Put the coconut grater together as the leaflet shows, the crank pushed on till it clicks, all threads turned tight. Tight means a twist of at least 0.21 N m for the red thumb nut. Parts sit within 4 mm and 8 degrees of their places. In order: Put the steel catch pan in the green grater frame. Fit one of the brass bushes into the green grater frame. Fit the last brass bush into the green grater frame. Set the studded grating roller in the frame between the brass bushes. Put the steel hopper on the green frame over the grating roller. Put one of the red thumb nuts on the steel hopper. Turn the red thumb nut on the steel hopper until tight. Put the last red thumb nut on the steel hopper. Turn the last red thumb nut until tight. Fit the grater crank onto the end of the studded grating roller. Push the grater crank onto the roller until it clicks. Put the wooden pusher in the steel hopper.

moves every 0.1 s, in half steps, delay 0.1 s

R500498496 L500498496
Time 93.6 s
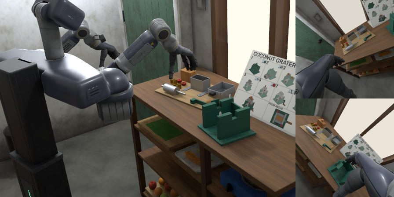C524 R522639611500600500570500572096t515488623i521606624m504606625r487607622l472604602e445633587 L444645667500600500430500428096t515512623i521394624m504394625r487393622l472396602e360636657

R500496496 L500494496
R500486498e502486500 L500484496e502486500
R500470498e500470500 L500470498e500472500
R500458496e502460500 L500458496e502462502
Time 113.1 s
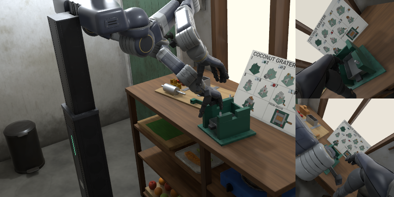C524 R546641577499600500576500565096t515488623i521606624m504606625r487607622l472604602e534572629 L552683611495598517412504452057t515503625i515407626m506457575r490460566l478461559e500624662

L482454576496470498500t500490500i500510500e507496560
L477486597496468500500t500489500i500513500e498510575
L476506605498468500500t500487500i500513500e487520578
L475514603498470498500t500489500i500510500e478526575
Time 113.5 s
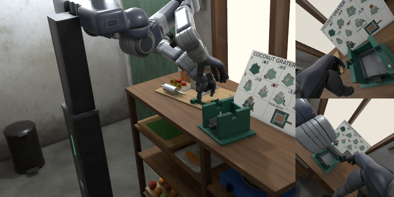C524 R546641577499600500576500565096t515488623i521606624m504606625r487607622l472604602e533572629 L548677631492599512426503432036t515490625i515422625m506457575r490460566l478461559e500626678

L475514601498470498500t500490500e474526573
L475514601498468498500t500500499m500500499e470524570
L475514603500468498500t500493499i501510498m500500498r500499498l500499499e465520568
L475514603500468498500t500497500i500501500m500499500r500499500l501500500e461520567
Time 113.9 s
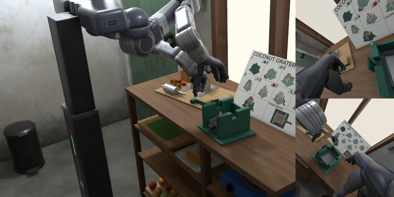C524 R546641577499600500576500565096t515488623i521606624m504606625r487607622l472604602e534572628 L544680650492599509442503418027t515483624i515427626m506457574r490460566l478461559e495630690

L475514603498468498500t500493500i500507499m500500499r500500499e457520563
L475514603498470498500t500499501i499496501m500500501r500500501e454516559
L475514603500470498500e452514556
L475514601500470498500e451514550
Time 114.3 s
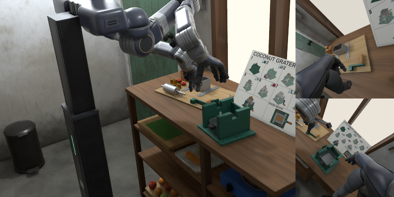C524 R546641577499600500576500565096t515488623i521606624m504606625r487607622l472604602e534572628 L538684677492600505466502406021t515478625i515429625m506457574r490460566l479461559e482635708

L475514601500468498500t500501500e451510546
L477514601500468496500e450508542
L477512601500470496500e450508538
L475512601500470498500e453506533
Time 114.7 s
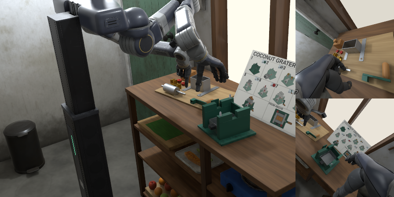C524 R546641577499600500576500565096t515488623i521606624m504606625r487607622l472604602e534572628 L534687696493600502487502401023t515479625i515428626m506457574r490460566l479461559e473637715

L475514601500468498500e457502529
L475514601500468496500e459500527
L475514601500470496500e462500522
L477512601502470496500e470498517
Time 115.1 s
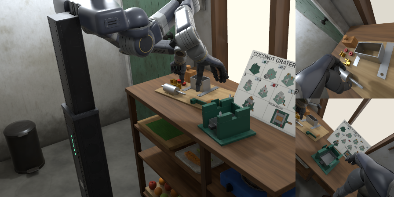C524 R546641577499600500576500565096t515488623i521606624m504606625r487607622l472604602e534572628 L528691719495600500511500401023t515479625i515428626m506457574r490460566l479461559e463638722

L477512599502470496500e475496515
L475512599502468496500e481494514
L475514601502468496500e487492511
L477514597502470498500e495492509
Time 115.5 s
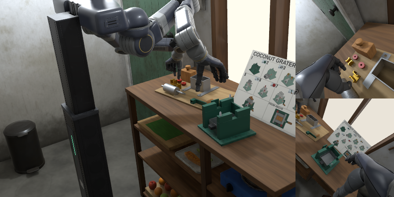C524 R546641577500600500576500565096t515488623i521606624m504606625r487607622l472604602e534572628 L523694745498600499537500407023t515479625i515428626m506457574r490460566l479461559e456637727

L481510583502474498500e503490508
L485506562502480498500
L490502533
hold
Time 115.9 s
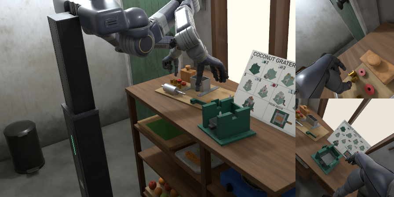C524 R546641577499600500576501565096t515488623i521606624m504606625r487607622l472604602e534572628 L520696759500600500551500414023t515479625i515428626m506457574r490460566l479461559e456635728

hold
hold
hold
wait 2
L500500496
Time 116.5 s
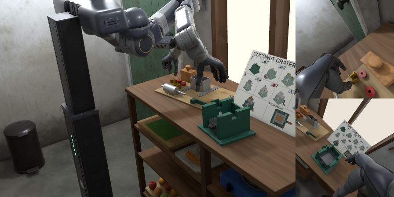C524 R546641577500600500576500565096t515488623i521606624m504606625r487607622l472604602e534572628 L520696759500600500550500414023t515479625i515428626m506457574r490460566l479461559e456635728

hold
hold
hold
L498512500500498498500
L500526502
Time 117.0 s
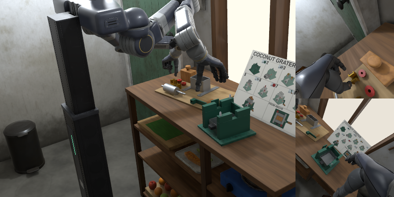C524 R546641577500600500576500565096t515488623i521606624m504606625r487607622l472604602e534572628 L520696759500600500550500414023t515479625i515428626m506457574r490460566l479461559e456635728

L500532500
L500532498
L498526498
L498518498
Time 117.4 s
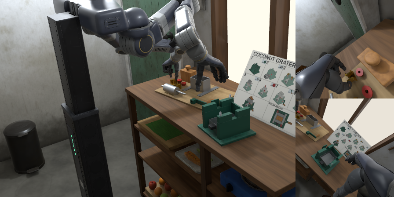C524 R546641577500600500576500565096t515488623i521606624m504606625r487607622l472604602e534572628 L520703760500600500551500414023t515479625i515428626m506457574r490460566l479461559e457638726

L498510498
hold
hold
Lt500494500i500505500
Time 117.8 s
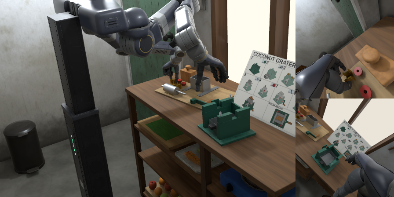C524 R546641577500600500576500565096t515488623i521606624m504606625r487607622l472604602e534572628 L520706760500600500551500414023t515479625i515428626m506457574r490460566l479461559e457638725

Lt500490500i500510500
Lt500493499i500506499m500500499
Lt500497500i500504500m500500501
Lt500498499i500504499m500500501
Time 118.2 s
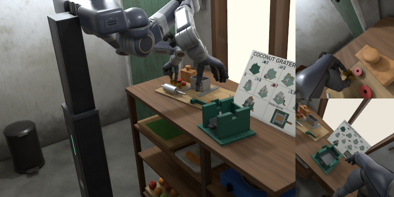C524 R546641577500600500576500565096t515488623i521606624m504606625r487607622l472604602e534572628 L520706760500600500551500414012t515472625i515434625m506457574r490460566l479461559e457638725

Lt500491498i501510498m500500499r500500498l500499499
Lt501485495i502516495m500500497r500500497l500500497
Lt502483495i503517495
Lt502483495m500500497r500500497l501500497
Lm500500497r500500497
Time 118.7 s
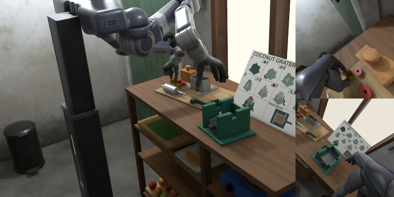C524 R546641577500600500576500565096t515488623i521606624m504606625r487607622l472604602e534572628 L520706760500600500551500414010t515471624i516437625m506457572r490460563l479461557e457638725

Lm500500497l501499498
Li502516494m500500497r500500497l500500498
hold
L498494498m500500497r500499497l500500498
L498474496
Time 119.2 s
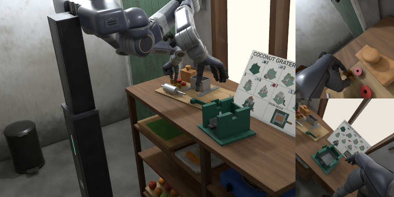C524 R546641577500600500576500565096t515488623i521606624m504606625r487607622l472604602e534572628 L520706760500600500551500414010t515471624i516437625m506456568r490460559l479461554e457638725

L497450490500502500500i502516495m500500497r500499498l500499498e494484515
L492436465500512498500
L485436435500522496500
L478454414499530494500m500499498r499499499l500499499
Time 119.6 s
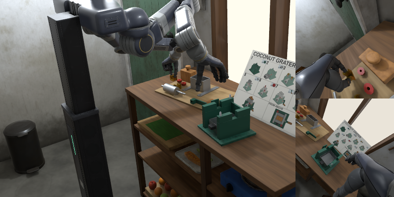C524 R546641577499600500576501565096t515488623i521606624m504606625r487607622l472604602e534572628 L519695754501600500545499411010t515471624i515437625m507456564r490459557l478460551e451638728

L479472400497536494500e454516499
L486478395497538494500e468512498
L496478394497538494500e483510494
L511478396495538494500e501508494
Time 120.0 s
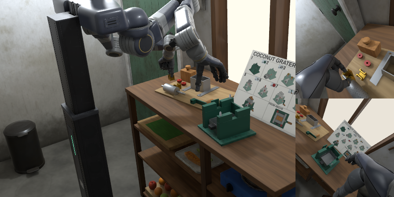C524 R546641577500600500576500565096t515488623i521606624m504606625r487607622l472604602e534572628 L516689732506600498520497402010t515471624i515437625m507455563r490458556l478459551e442641727

L521478399495538494500e519502494
L533478402496538496500e536498494
L542476405496538496500e549494492
L548476406493536495500e553492490
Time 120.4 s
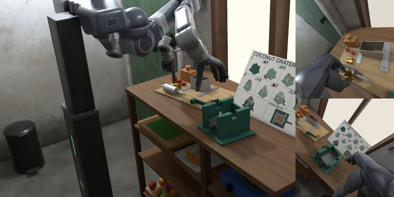C524 R546641577500600500576500565096t515488623i521606624m504606625r487607622l472604602e534572628 L521685713508599493494494400010t515471624i515437625m507455563r490458556l478459551e446641726

L548476408493536495500e555490488
L548476408493538495500e557488486
L548476408494538497500e559488483
L548476408494538497500e558486479
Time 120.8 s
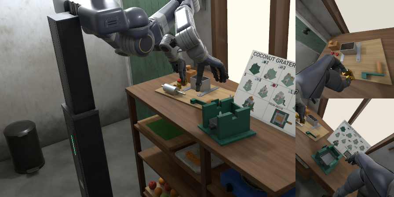C524 R546641577499600500576501565096t515488623i521606624m504606625r487607622l472604602e534572628 L532680692508599487466490407010t515471624i515437625m507455563r490458556l478459551e459639724

L548476408494538497500e558482477
L548476410494538497500e555480474
L548476410494538497500e555480472
L548476408492538497500e555478468
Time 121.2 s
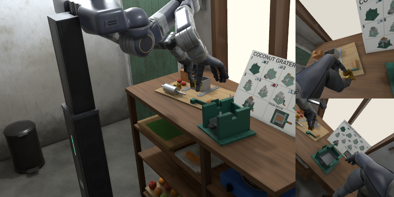C524 R546641577500600500576500565096t515488623i521606624m504606625r487607622l472604602e534572628 L544674669504598480437487424010t515471624i515437625m507455563r490458556l478459551e476634716

L550476410492538497500e554476464
L550476410492536499500e552474460
L548478410492536499500e549474456
L549486412494536499500e545478453
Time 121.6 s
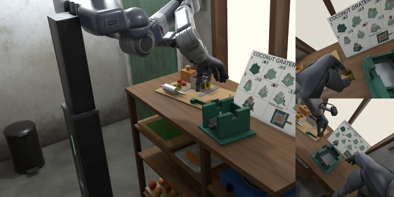C524 R546641577500600500576500565096t515488623i521606624m504606625r487607622l472604602e534572628 L556669648498596474418483446010t515471624i515437625m507455563r490458556l478459551e488628707

L543498419494534501500e539484451
L526522449496520500500e518500466
L510540481498506498500e500514484
L500530498
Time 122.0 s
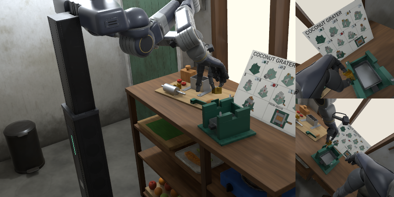C524 R546641577499600500576500565096t515488623i521606624m504606625r487607622l472604602e534572628 L564672633492596472409481464010t515471624i515437625m507455563r490458556l478459551e493627699

L496508504
L496500504
hold
hold
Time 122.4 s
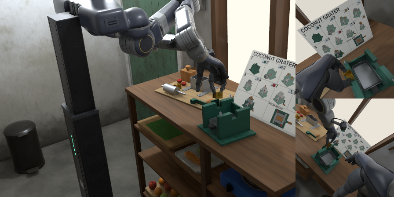C524 R546641577499600500576500565096t515488623i521606624m504606625r487607622l472604602e534572628 L564674633492595471409482464010t515471624i515437625m507455563r490458556l478459551e492628699

hold
L496498502
hold
hold
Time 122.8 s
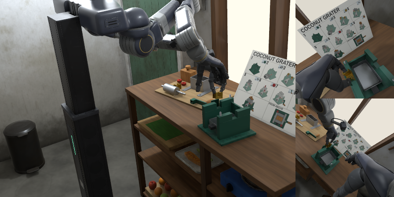C524 R546641577499600500576500565096t515488623i521606624m504606625r487607622l472604602e534572628 L564674633492595471409482464010t515471624i515437625m507455563r490458556l478459551e492628699

hold
L496504502496502498500
L496510504494506497500
L496512504496504498500
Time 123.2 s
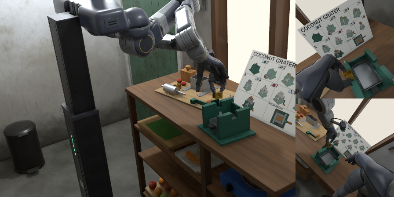C524 R546641577499600500576500565096t515488623i521606624m504606625r487607622l472604602e534572628 L563676633493595469408482465010t515471624i515437625m507455563r490458556l478459551e491630701

L496510502
L496506500
L498502498
L502500496
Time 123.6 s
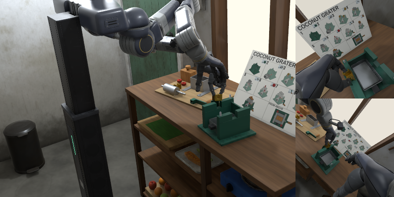C524 R546641577499600500576500565096t515488623i521606624m504606625r487607622l472604602e534572628 L563678634493595468408482466010t515471624i515437625m507455563r490458556l478459551e490631701

L505500493
L503500492511498495500
L497500488523496491500
L492502487529496491500
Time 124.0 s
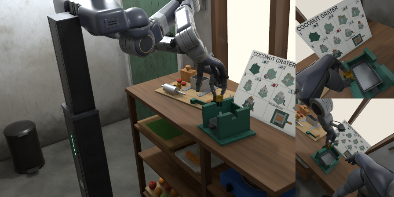C524 R546641577499600500576500565096t515488623i521606624m504606625r487607622l472604602e534572628 L564678632495596474408486465010t516471624i515437625m507455563r490458556l478459551e493629697

L493506489529498491500
L493510491525500493500e519484472
L493512495520500496500
L496512498
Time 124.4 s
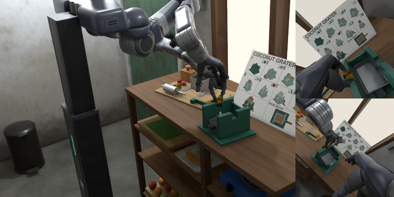C524 R546641577499600500576500565096t515488623i521606624m504606625r487607622l472604602e534572628 L563680631500600492408497462010t516471624i515437625m507455563r490458556l478459551e496627692

L496512500504500500500
L496508500
hold
hold
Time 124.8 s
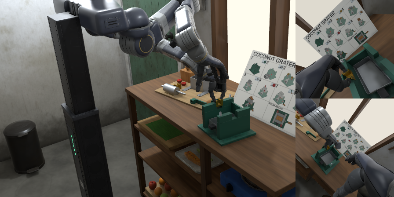C524 R546641577499600500576500565096t515488623i521606624m504606625r487607622l472604602e534572628 L563683631501600498408500462010t516471624i515437625m507455563r490458556l478459551e497627689

hold
Lt500491498i501508498
Lt499500500i500501500
Lt500502500i500499500
Lt500503500i500497500
Lt501503500i500496500
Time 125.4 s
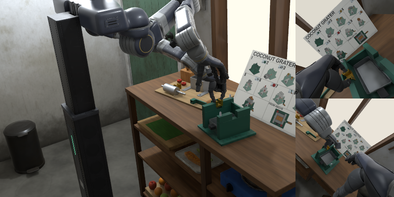C524 R546641577499600500576500565096t515488623i521606624m504606625r487607622l472604602e534572628 L563683631501600497408500462013t515473624i515436626m507455563r490458556l478459551e497627689

Lt500502500m500501504r500501504l500500502
Li500497500m500501506l500501503
Lm500499507r501503504l501502506
Lm500500504r500501505l500501504
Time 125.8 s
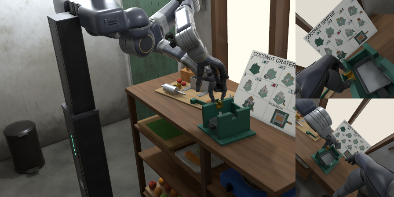C524 R546641577499600500576500565096t515488623i521606624m504606625r487607622l472604602e534572628 L563683631501600497408500462017t516475624i515431626m507457567r490459560l478459553e497627689

Ll500500503
Lm500500502r500499503l500500502
Lm500500502r500500502
L498500500r500500502l501500502
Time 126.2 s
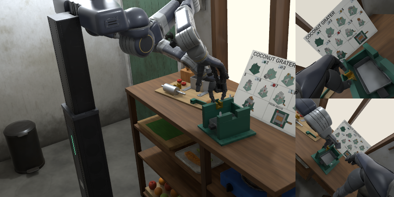C524 R546641577499600500576500565096t515488623i521606624m504606625r487607622l472604602e534572628 L563683631501600497408500462017t515475624i515430626m507456571r490460564l478460558e497627689

L498488500t500502500i500499500m500500502
L496464502500498500500m500500502l501500501
L490450519500496500500l500501501
L481452548500494500500m500500502
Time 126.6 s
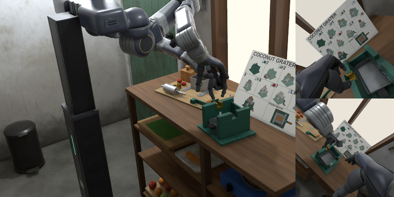C524 R546641577499600500576500565096t515488623i521606624m504606625r487607622l472604602e534572628 L563676632501600498408500461019t515477624i515429626m507456573r490460566l479461559e497625691

L472472576500494500500e475496567
L466500590500494500500e462506575
L464518595500494500500e450518572
L462522595500492502500e443520569
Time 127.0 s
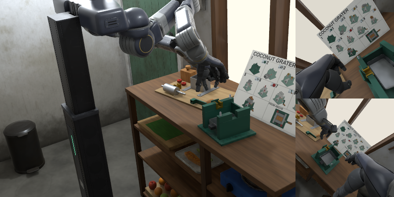C524 R546641577499600500576500565096t515488623i521606624m504606625r487607622l472604602e534572628 L556675651501600497410500456020t515477624i515429626m507456574r490460566l478461560e489627707

L464522595500492502500e439516565
L464522595502494500500e434514560
L464522595502494500500e430510556
L464522595500492502500e429508552
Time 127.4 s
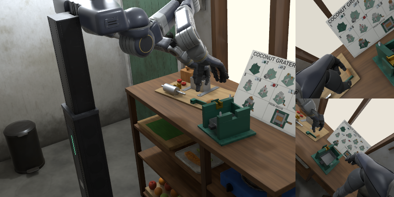C524 R546641577499600500576500565096t515488623i521606624m504606625r487607622l472604602e534572628 L549680672501600498413500451020t515477624i515429626m507456574r490460566l478461560e473630721

L464522593500492502500e429506546
L464522593502494500500e426502540
L466520594502494500500e426498536
L466520594500492500500e427496530
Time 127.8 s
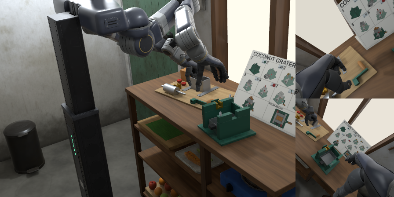C524 R546641577499600500576500565096t515488623i521606624m504606625r487607622l472604602e534572628 L541685693501600499415500447020t515477624i515429626m507456574r490460566l478461560e456631730

L464520593500492500500e428494526
L464520595502494500500e432492522
L464522595502494502500e438492517
L466522592500492502500e443490512
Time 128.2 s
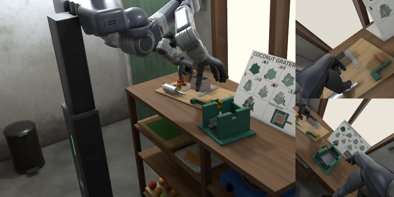C524 R546641577499600500576500565096t515488623i521606624m504606625r487607622l472604602e534572628 L533690715500600499418500442020t515477624i515429626m507456574r490460566l478461560e441630735

L466520592500492500500e447488510
L466520594502494500500e451488508
L469520584502494500500e460488506
L473516567500494500500
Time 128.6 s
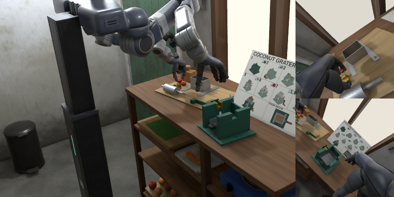C524 R546641577500600500576500565096t515488623i521606624m504606625r487607622l472604602e534572628 L527695733500600499421500439020t515477624i515429626m507456574r490460566l478461560e431628737

L483508544500496500500
L492502519
hold
L500498496
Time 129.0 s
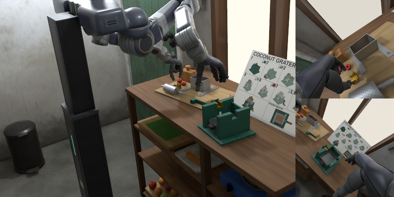C524 R546641577500600500576500565096t515488623i521606624m504606625r487607622l472604602e534572628 L524697741500600499423500437020t515477624i515429626m507456574r490460566l478461560e427626737

hold
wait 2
L500498496
hold
L500498496
